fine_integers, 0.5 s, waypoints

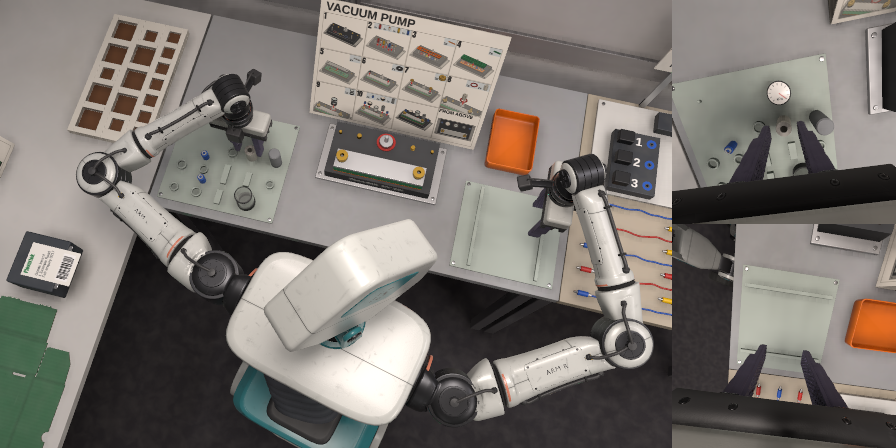R 489 -277 982, 0 0 -100, 98 22 0, 56. L 379 389 911, 0 0 -100, 19 -98 0, 43. Base. Camera -69 -76 2267, 26 14 -96, 45 -89 -1
48944,-27714,98238,-19578,-24522,18,5636,37934,38901,91093,-31276,-2920,30,4265,0,0,0

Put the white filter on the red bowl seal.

48951,-27700,98240,-19574,-24516,0,5636,37984,38890,88744,-31282,-2912,28,4265,0,-1,-2
